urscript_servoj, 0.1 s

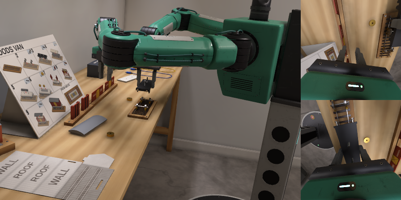R joints 98 -5 -97 93 -82 82 -12, 443 169 86, 0 -1 -100, 95 32 0, 52. L joints 90 52 -86 104 91 -93 -38, 582 275 112, 1 -1 -100, -100 0 -1, 31. Torso joints 594. Base. Camera -179 1354 463, 42 -85 -32, -88 -47 8
servoj([1.7140, -0.0842, -1.7004, 1.6290, -1.4380, 1.4303, -0.2007]) # right
rq_move(135) # right
servoj([1.5749, 0.9087, -1.4999, 1.8136, 1.5847, -1.6264, -0.6650]) # left
rq_move(184) # left
set_torso([0.594])
set_base([0.000, 0.000, 0.0000])

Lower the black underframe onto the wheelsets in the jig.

servoj([1.7127, -0.1942, -1.6874, 1.5581, -1.4339, 1.4307, -0.1493]) # right
rq_move(148) # right
